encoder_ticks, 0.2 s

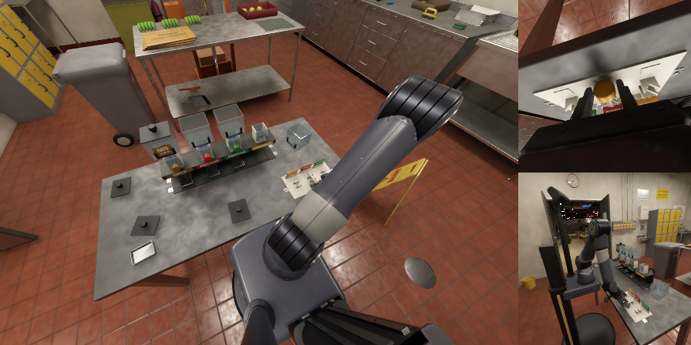R joints 72 50 115 83 31 -153, 277 -299 26, 53 1 -85, -2 100 0, 44. Torso joints 558. Base. Head -24 56. Camera 5 124 751, 51 -22 -83, -40 -92 0
2865,2621,3359,2998,2397,312,44,558,0,0,2048,1780,2687

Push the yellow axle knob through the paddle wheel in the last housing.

2867,2620,3359,2994,2398,314,31,558,0,0,2048,1781,2687
